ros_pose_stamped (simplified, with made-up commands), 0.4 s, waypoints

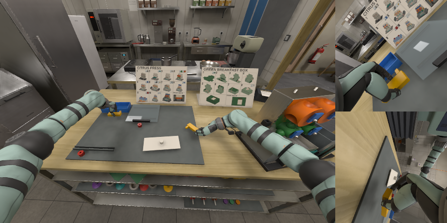R 588 -151 62, 58 50 -65, -66 75 -1, 11, tips 13 23 104, 13 57 105, 6 37 56. L 708 370 77, -1 -1 -100, -100 -5 1, 12, tips 12 -22 104, 13 -56 105, 6 -37 56. Base. Camera 158 3 549, 78 3 -63, 3 -100 0
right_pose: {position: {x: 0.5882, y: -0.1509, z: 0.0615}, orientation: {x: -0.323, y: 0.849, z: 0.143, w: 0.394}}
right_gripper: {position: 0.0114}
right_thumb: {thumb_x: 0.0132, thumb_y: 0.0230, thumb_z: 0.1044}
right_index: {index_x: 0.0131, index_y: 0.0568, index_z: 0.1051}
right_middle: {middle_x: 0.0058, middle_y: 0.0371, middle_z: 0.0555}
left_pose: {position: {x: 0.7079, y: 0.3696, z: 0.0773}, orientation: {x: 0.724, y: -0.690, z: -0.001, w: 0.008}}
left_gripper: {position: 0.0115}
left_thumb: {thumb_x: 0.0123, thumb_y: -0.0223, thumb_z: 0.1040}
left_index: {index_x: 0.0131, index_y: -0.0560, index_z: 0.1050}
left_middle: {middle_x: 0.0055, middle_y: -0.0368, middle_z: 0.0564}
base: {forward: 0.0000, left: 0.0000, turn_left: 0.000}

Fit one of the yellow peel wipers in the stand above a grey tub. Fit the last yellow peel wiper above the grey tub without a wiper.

right_pose: {position: {x: 0.5636, y: -0.1557, z: 0.1046}, orientation: {x: -0.332, y: 0.855, z: 0.037, w: 0.397}}
right_gripper: {position: 0.0000}
right_thumb: {thumb_x: 0.0163, thumb_y: 0.0551, thumb_z: 0.0903}
right_index: {index_x: 0.0183, index_y: 0.0248, index_z: 0.0900}
right_middle: {middle_x: 0.0058, middle_y: 0.0376, middle_z: 0.0530}
left_pose: {position: {x: 0.6713, y: 0.3463, z: 0.1173}, orientation: {x: 0.769, y: -0.628, z: 0.001, w: 0.120}}
left_gripper: {position: 0.0000}
left_thumb: {thumb_x: 0.0159, thumb_y: -0.0526, thumb_z: 0.0907}
left_index: {index_x: 0.0184, index_y: -0.0249, index_z: 0.0900}
left_middle: {middle_x: 0.0056, middle_y: -0.0368, middle_z: 0.0538}
base: {forward: -0.0001, left: -0.0001, turn_left: 0.000}
